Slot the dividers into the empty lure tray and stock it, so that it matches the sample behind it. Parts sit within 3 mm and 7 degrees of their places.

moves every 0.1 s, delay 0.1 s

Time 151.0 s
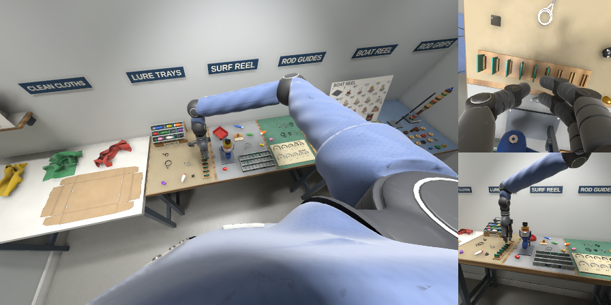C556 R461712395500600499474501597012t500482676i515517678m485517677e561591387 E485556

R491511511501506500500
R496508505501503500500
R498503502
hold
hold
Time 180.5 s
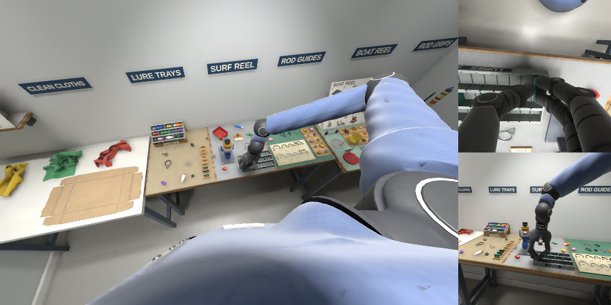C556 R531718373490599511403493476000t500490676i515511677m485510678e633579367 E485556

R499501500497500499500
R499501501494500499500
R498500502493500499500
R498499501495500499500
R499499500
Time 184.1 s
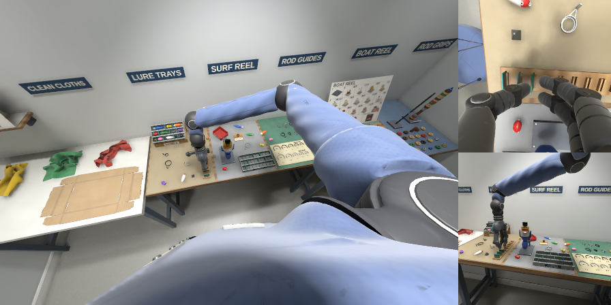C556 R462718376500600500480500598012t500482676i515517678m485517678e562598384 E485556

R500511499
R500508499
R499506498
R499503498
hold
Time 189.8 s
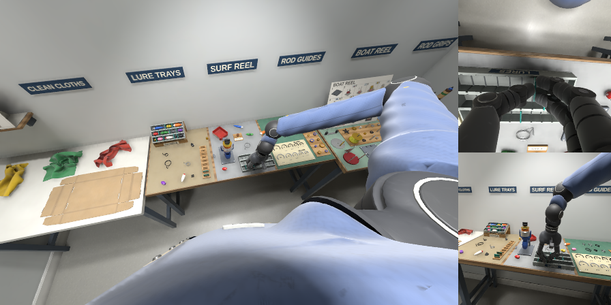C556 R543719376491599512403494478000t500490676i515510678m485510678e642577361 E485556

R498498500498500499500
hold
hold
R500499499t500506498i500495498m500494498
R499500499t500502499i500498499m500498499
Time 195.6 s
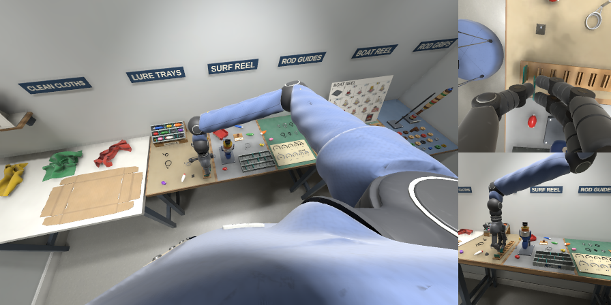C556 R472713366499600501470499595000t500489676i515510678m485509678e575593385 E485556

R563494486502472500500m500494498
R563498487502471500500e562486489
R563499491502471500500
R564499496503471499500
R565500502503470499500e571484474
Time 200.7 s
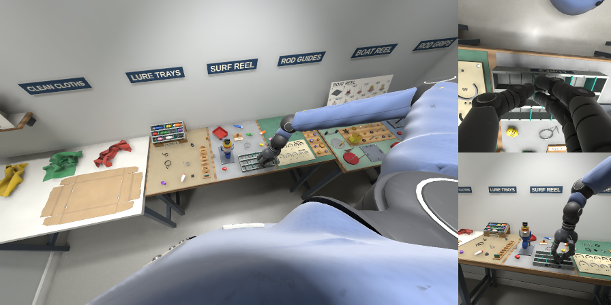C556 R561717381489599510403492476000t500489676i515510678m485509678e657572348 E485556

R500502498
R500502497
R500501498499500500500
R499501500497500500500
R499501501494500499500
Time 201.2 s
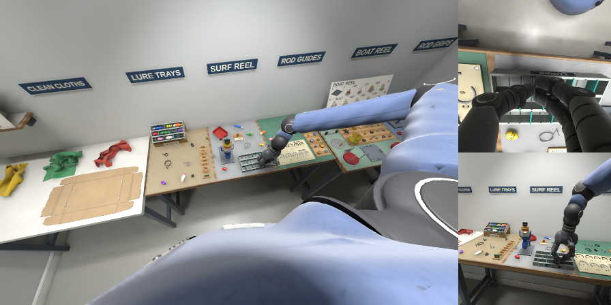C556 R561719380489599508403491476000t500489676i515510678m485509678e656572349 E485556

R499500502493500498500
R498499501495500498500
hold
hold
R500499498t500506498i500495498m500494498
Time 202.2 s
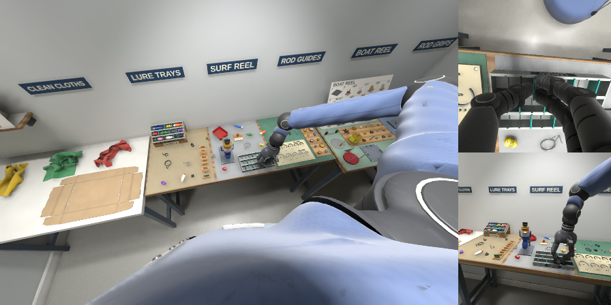C556 R561719381491600501403492477002t500487676i515512678m485511679e653573352 E485556

R497487497t500495500i500505500m500506499
R491478494500502500500e503490500
R477478486499510500500e494495507
R463484478499519500500e484504514
R452491472499525499500e475512521
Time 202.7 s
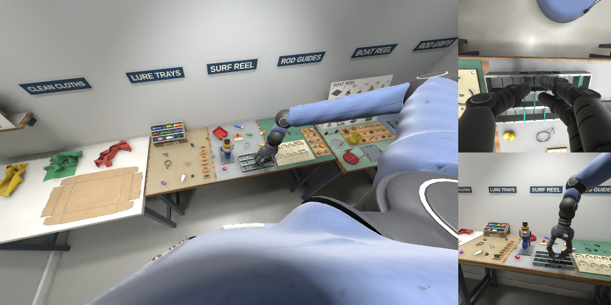C556 R551712375491600502401491492012t500482676i515517678m485517678e650571355 E485556

R447495468498527499500e467517525
R445498469498528499500e459519528
R445499471498528499500e454521528
R443499475498528499500e448520529
R440498480499529499500e441520529
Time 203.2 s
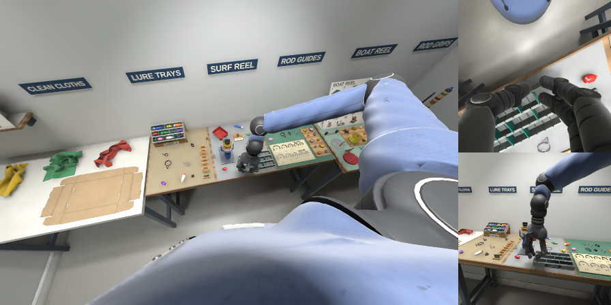C556 R522711360493600502410493543012t500482676i515517678m485517678e625582371 E485556

R439498488499528499500e438518526
R438499493498528499500e436517523
R437498499498528498500e435513521
R440498505498528498500e437512515
R441499507499527498500e441512511
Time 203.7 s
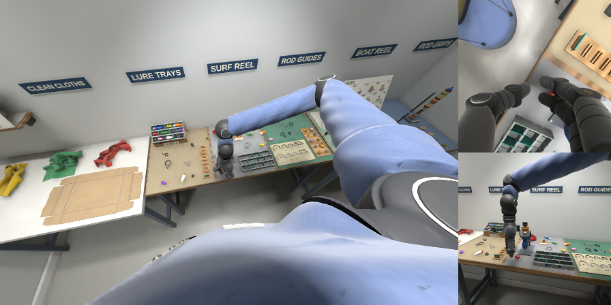C556 R489711358497600501445497583012t500482676i515517678m485517678e589590383 E485556

R447501506499524498500e448511507
R459501504499518499500e461508504
R472501503500513500500e475509500
R478502502500510500500e488528491
R482505501500508500500e496545482
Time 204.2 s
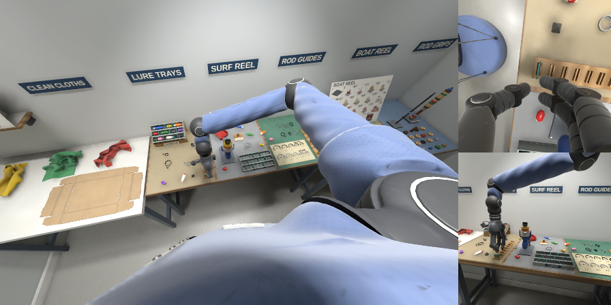C556 R469712361500600500474500596012t500482676i515517678m485517678e570598384 E485556

R487511500500507500500e499551478
R492510501501504500500e499534484
R495506500e498512494
hold
hold
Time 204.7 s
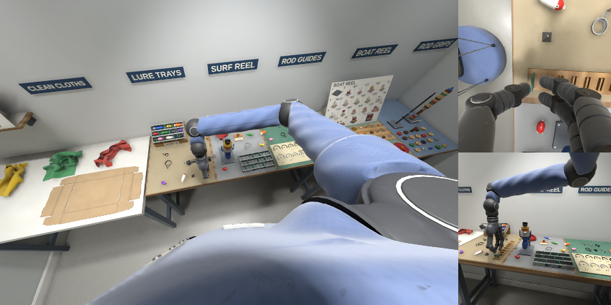C556 R465716362500600500480500598012t500482676i515517678m485517678e568612378 E485556

hold
R500505497e500498501
R501512496500501500500e498496502
R500513497e498495503
R499511499e498495503
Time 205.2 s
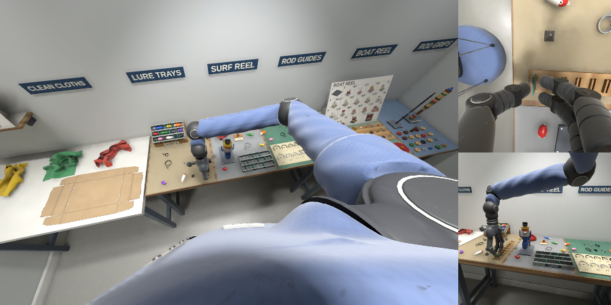C556 R465720361500600500481500598012t500482676i515517678m485517678e567610379 E485556

R500509499e498494503
R500506499e498493503
R500502499
R500500499
hold
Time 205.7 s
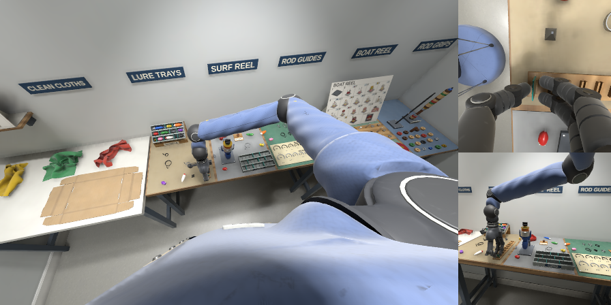C556 R466724361500600500481500598012t500482676i515517678m485517678e566608380 E485556

hold
R499499498t500504500i500495500m500496500
R499499497
R500499496m500496500
Rt500504500i500495500m500495500
R500498497i500495500
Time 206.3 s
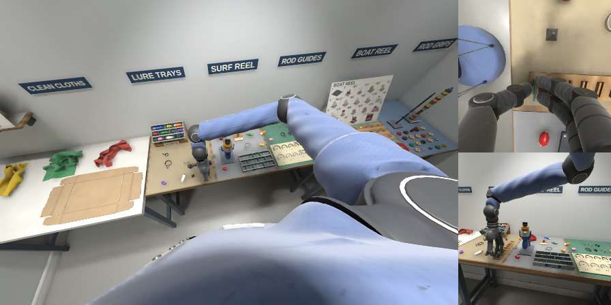C556 R466724360500600500481500598005t500486676i515512678m485514678e566608380 E485556

R499497498t500504501i500500499m500495500
R499490498t500504501i500501500m500500499e504509495
R501482498500499500500t500501499i500496499m500498499e510518490
R510477498500497500500t500504497i500493498m500496498e513497500
R520475498501493500500t500507495i500489496m500492497e515466514
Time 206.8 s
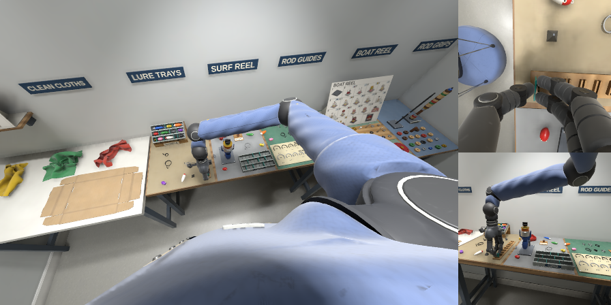C556 R466719359499600500480500598000t500489677i515512678m485512678e570610378 E485556

R536478497502485500500t500508496i500492497e528458515
R549486493502479500500e544469506
R558493492502476500500i500494498e551466503
R561496492501474500500e555468498
R562498494501473500500e562479489
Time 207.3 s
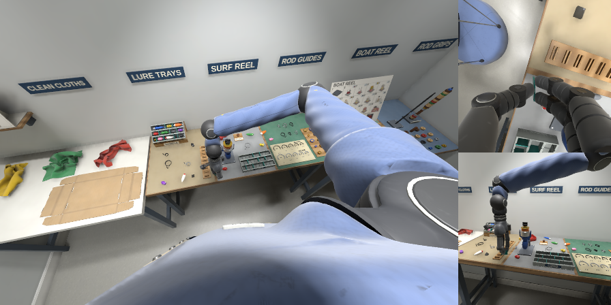C556 R490711357498600504448496585000t500489676i515509678m485510677e592591382 E485556

R562500496502473500500e567486481
R561499502503474500500e569485476
R560499507502474499500e568483473
R559499514502474499500e566481469
R558499519503473499500e564480466
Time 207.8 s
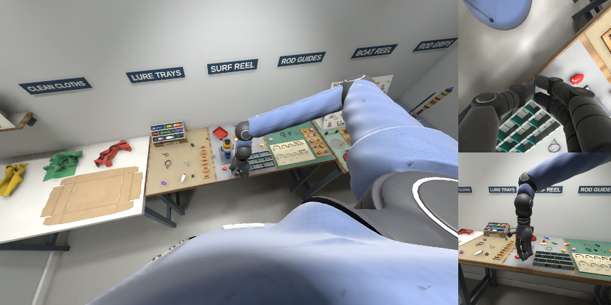C556 R524711358496600506413494549000t500489676i515509678m485510677e627582370 E485556

R556499524503474499500e557480465
R554499528503474498500
R550499529504475499500
R547501527504476499500
R540502522503479498500
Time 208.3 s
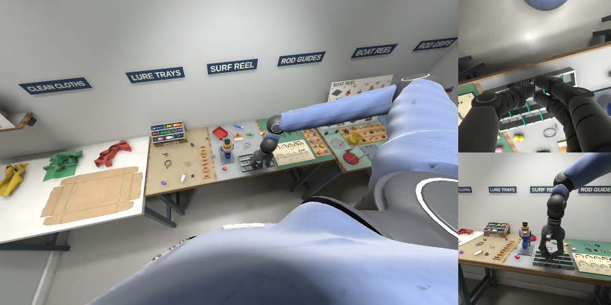C556 R553711373494599510400494503000t500489676i515509678m485510677e653572352 E485556

R533504519503483498500
R522508512502488499500
R513510507502493500500
R506507503501497500500
R503503501
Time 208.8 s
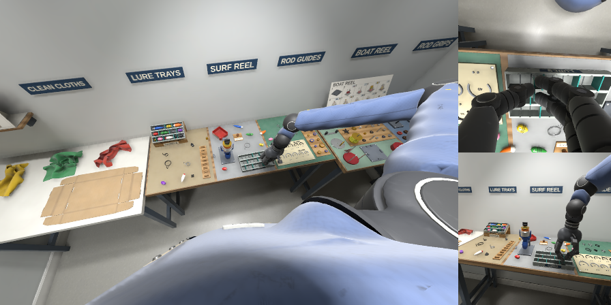C556 R566715381493599512402496479000t500489676i515509678m485510677e660571345 E485556

R500500499
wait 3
R499499499
Rt500509496
hold
hold
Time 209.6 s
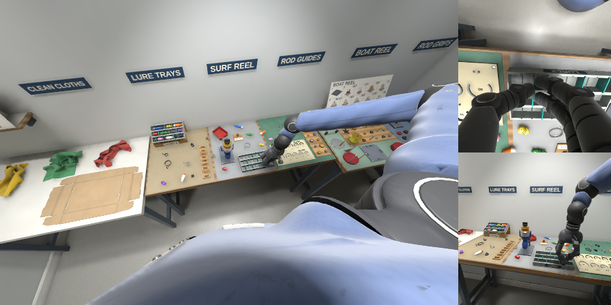C556 R567716382493599512402496479000t500489676i515509678m485510677e660571345 E485556

R500499500497500502500
R500500500494501504500
R500501500495501503500
R499501499
R499501499
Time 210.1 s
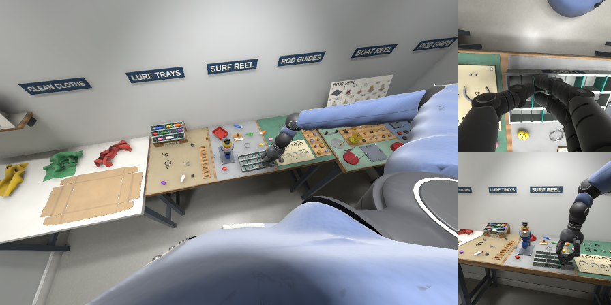C556 R567717382489599506402491480000t500489676i515509678m485510677e660571345 E485556

R499502498
R500502497
R500502497
R500501498499500500500
R499501499497500500500
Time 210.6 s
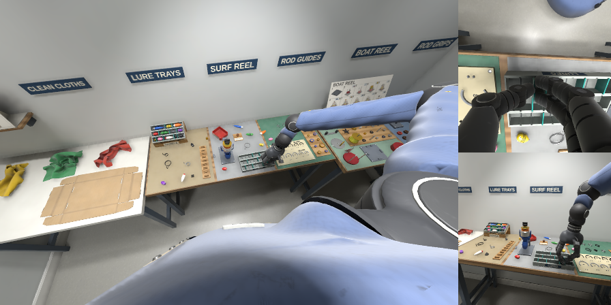C556 R567719381489599505402491480000t500489676i515509678m485510677e660572345 E485556

R499501501495500499500
R499501502493500498500
R498499502495500498500
hold
hold
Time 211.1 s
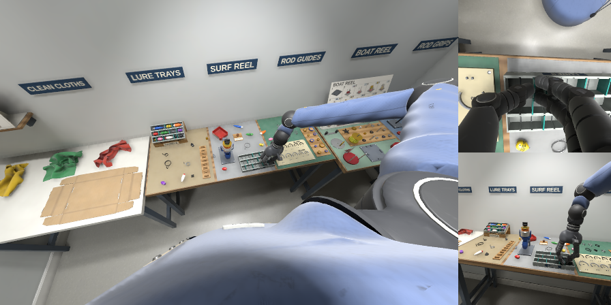C556 R567720382491600497402491481000t500489676i515509678m485510677e656573349 E485556

hold
R499499498t500505498i500497499m500497499
R499500499t500499500i500499500m500499500
Rt500498500i500502500m500502500
Rt500497500i500503500m500503500
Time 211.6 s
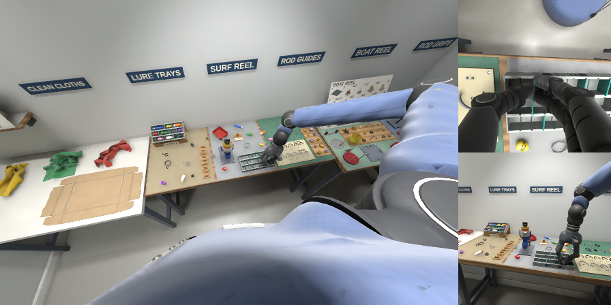C556 R567720382492600497402491481001t500487676i515510678m485511678e656573349 E485556

Rt500497500i500504500m500504500
R500497498t500497500i500504500m500504500
R500491498t500497500i500505500
R499483499m500503500
R499474500t500498500
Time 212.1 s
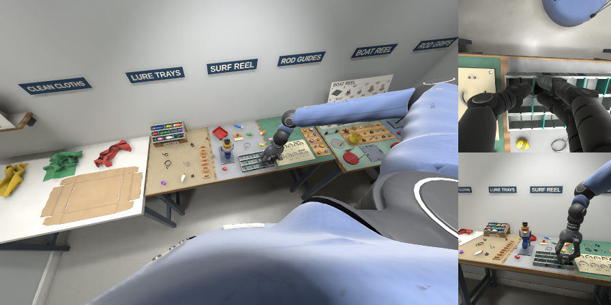C556 R567716382491600498402491481009t500483676i515515678m485515678e657572348 E485556

R499470500
R499480499i500501500e504490498
hold
R499498499
hold
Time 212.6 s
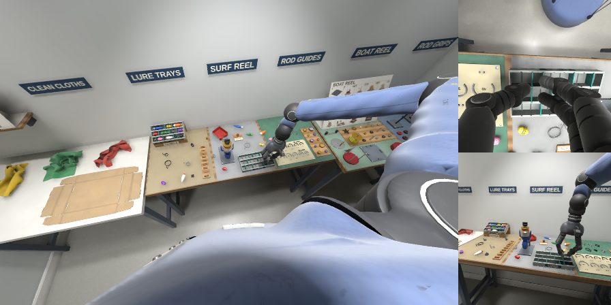C556 R567708382491600497402491481012t500482676i515517678m485517678e659568347 E485556

Rt500499501m500501501
Rt500489504i500511503m500511504
Rt500470507i500533506m500534507
Rt500442504i500557504m500555504
Rt500438497i500560498m500557498
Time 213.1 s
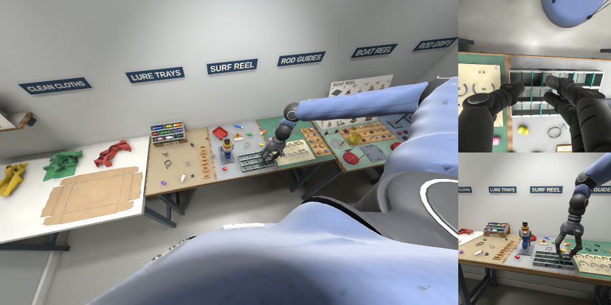C556 R567708382492600497402491481068t500454683i515545684m485545685e658567347 E485556

Rt500454493i500544494m500542494
Ri500524494m500525494
Rt500491497
Rm500506498
Rt500499500
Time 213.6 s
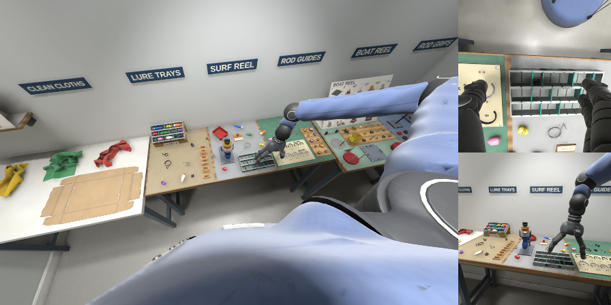C556 R567708382492600497402491481152t500408676i515590679m485589679e658567347 E485556

R497499498
R487501493
R475502488500499500500
R461504482500496500500
R452505478500492500500e471513525
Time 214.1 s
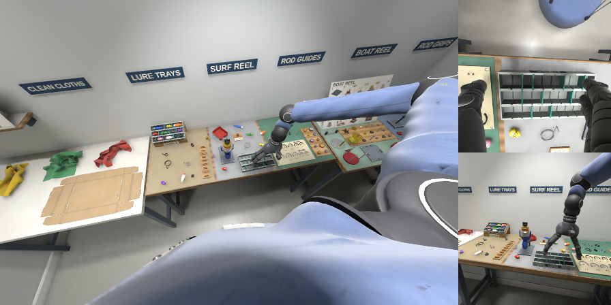C556 R557710378491600497403491478152t500408677i515590678m485591678e653571353 E485556

R445506475500489500500e464513530
R440506475500487500500e458516532
R438505477500487500500e452518532
R437504480501488500500e446517532
R436503485501488501500e443515530
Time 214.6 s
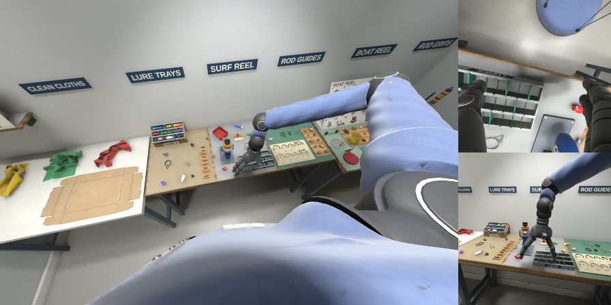C556 R525714366493600496410491457152t500408677i515590678m485591678e627580370 E485556

R436502489500488501500e440512528
R438500493500488500500e441511524
R441499496500489500500e445511519
R448499496500490500500e450509515
R458499497501492500500e460505511
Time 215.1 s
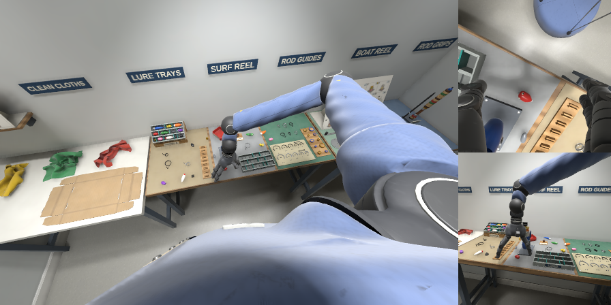C556 R493715362494600494422491438152t500408677i515590678m485591678e595585383 E485556

R468499498501495501500e470503507
R477499498500497501500
R487499499
R493499499
R497499499
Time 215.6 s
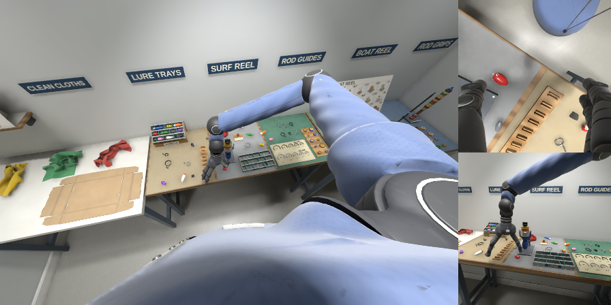C556 R482715362493600494425491434152t500408677i515590678m485591678e584586385 E485556

hold
hold
hold
R504500497500493500500
R508501495500485500500
R510501494500483500500
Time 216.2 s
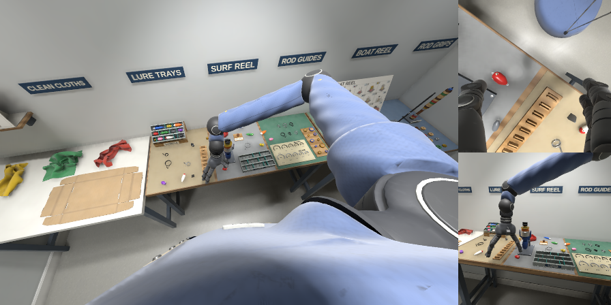C556 R484715361494600493433491426152t500408677i515590678m485591678e585586385 E485556

R509501494500483500500
R509501494500483500500
R509501494500483500500e502493501
R509501494500483500500
R508502495501484500500
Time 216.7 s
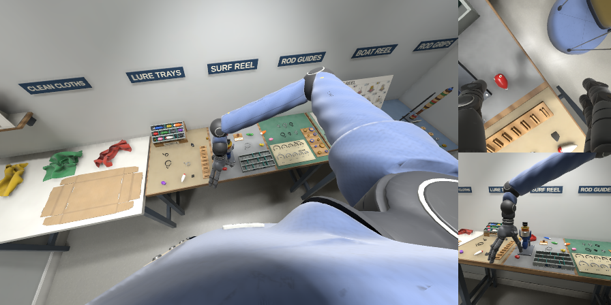C556 R489717359496600492460491409152t500408677i515590678m485591678e586583386 E485556

R506513496500490500500
R501521498
R499520498
R499511498
R502505494
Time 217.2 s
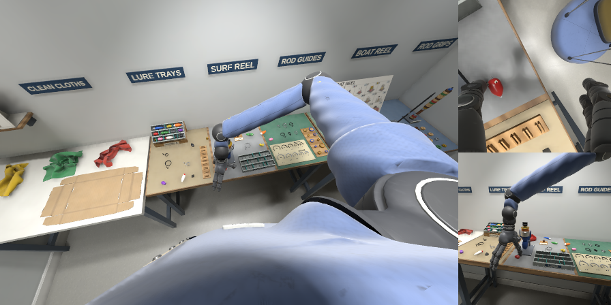C556 R491725358497600491468491406152t500408677i515590678m485591678e585588384 E485556

R504500490
R505498488
R504499487
R501499487e499500500
R498499487
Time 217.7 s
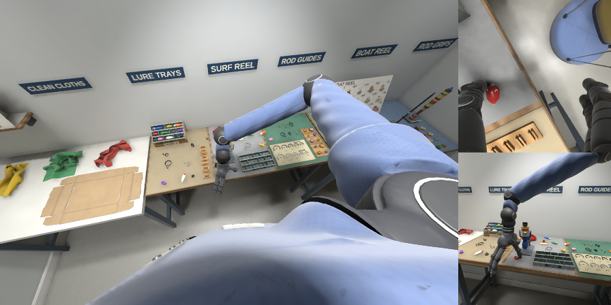C556 R493726352497600491468491406152t500408677i515590678m485591678e587589384 E485556

R496499488
R495498489
R497492493
R500485498
R502479502
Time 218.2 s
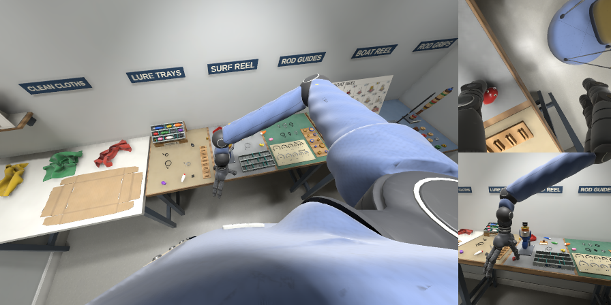C556 R492723348497600492468491406152t500408677i515590678m485591678e586589385 E485556

R501477502
R500482501
R500491500
hold
hold
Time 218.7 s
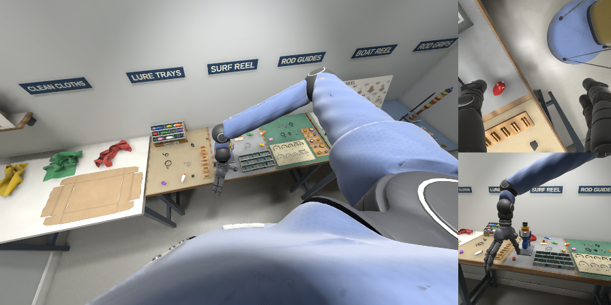C556 R492716349497600491468491406152t500408677i515590678m485591678e587584385 E485556

hold
R490494502
R478490507500501500500
R465492514500507500500e475495507
R458497522499513501500
R455499532498517501500
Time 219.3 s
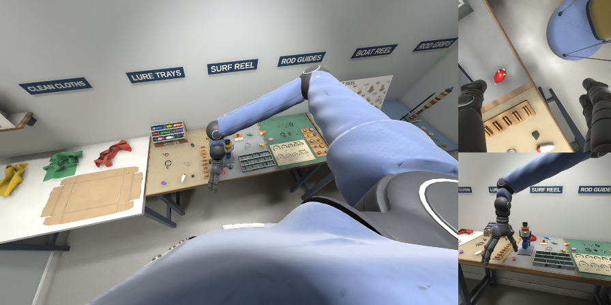C556 R481713354495600491461490408152t500408677i515590678m485591678e577583388 E485556

R458499542498519502500
R466499547498519502500
R474499547498517502500e491503500
R482498544498515502500e493499501
R489498537499512502500
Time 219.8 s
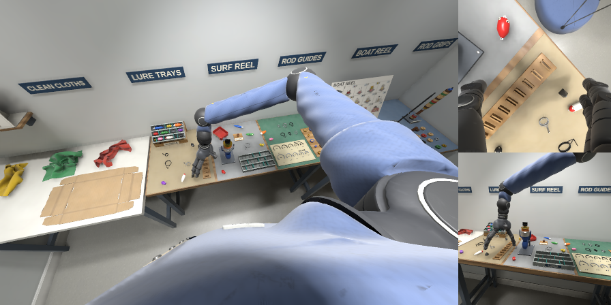C556 R463713378490599488434484427152t500408677i515590678m485591678e569585388 E485556

R494499529500509501500
R498499521500505500500
R498498512
R498498505
R499499501
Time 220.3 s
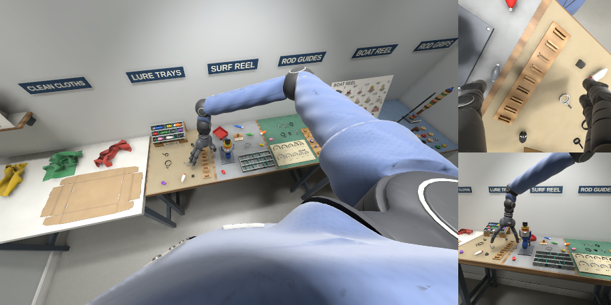C556 R460713390487598488426482435152t500408677i515590678m485591678e568585388 E485556

hold
hold
hold
R500505498502500498500
R501512497504500496500
R501514497504500496500
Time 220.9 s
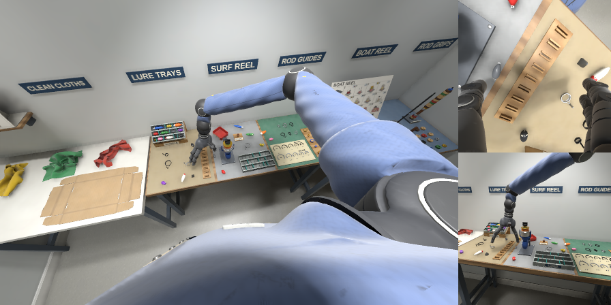C556 R460715390489599490426485434152t500408677i515590678m485591678e566586388 E485556

R501513498504500496500
R500516498
R499518498
R500514499
R499508499
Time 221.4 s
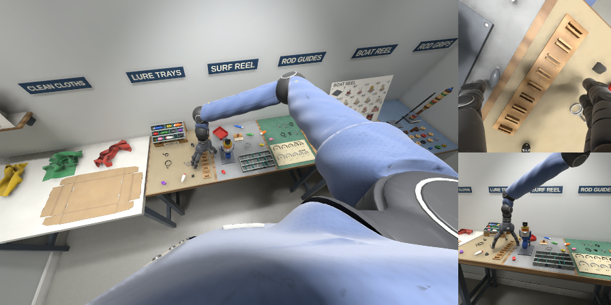C556 R461724390494600494425491434152t500408677i515590678m485591678e562591387 E485556

R495503498
R491500497e490501500
R489498496e489498501
R488499495e490501500
R490499494
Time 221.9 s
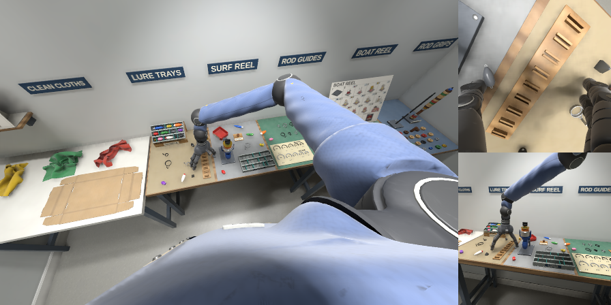C556 R458726389494600494425491434152t500407677i515590678m485591678e558591387 E485556

R492497493
R495492495t500501500
R499485499
R502479502
R502477502
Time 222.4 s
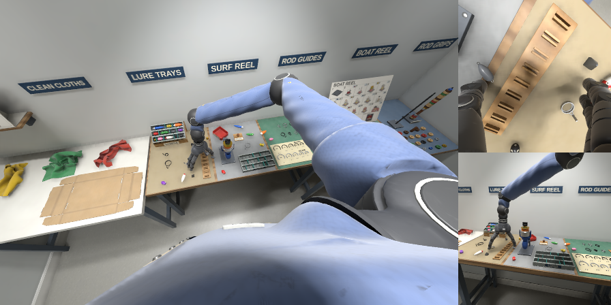C556 R455721388493600495425491434152t500409677i515590678m485591678e558588387 E485556

R501483500
R500491500
hold
hold
hold
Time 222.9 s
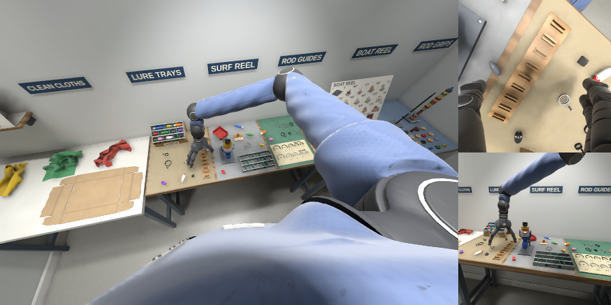C556 R456716389493600494425491434152t500409677i515590678m485591678e559586388 E485556

hold
R500486499
R500471500
R502459503500497500500e507474506
R507455508499494500500e511470506
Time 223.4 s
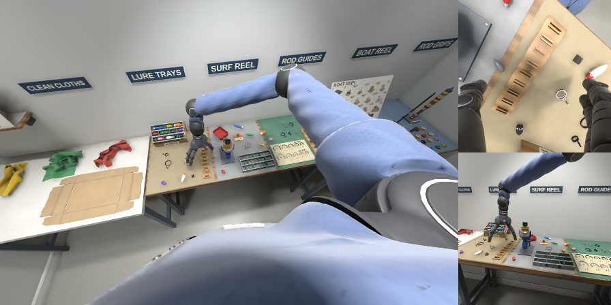C556 R457705389493600494427491433152t500409677i515590678m485591678e561579390 E485556

R516457522498493500500e517469505
R527466535498493500500e524474503
R533480544498492500500e524480501
R537491548498492500500e520486500
R538496548499492500500e518491499
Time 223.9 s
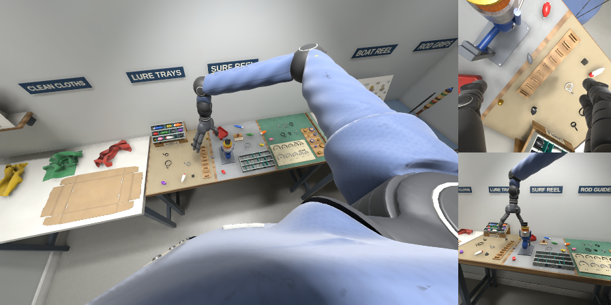C556 R471691409493599490437488423152t500409677i515590678m485591678e573566391 E485556

R540499545499492501500e518493499
R543499542499492501500e517493499
R545498541500492501500e516493499
R548498539500493500500
R550500535500492500500
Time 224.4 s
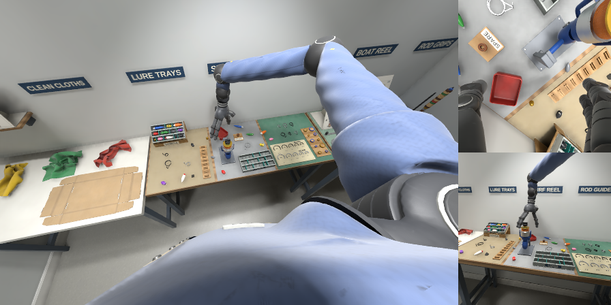C556 R495690433494599487450485415152t500408677i515590678m485591678e584561390 E485556

R551502533500492501500
R551507531500492501500
R544518526499493500500e500507498
R534528520500494500500e492514501
R520533512500494500500e486519501
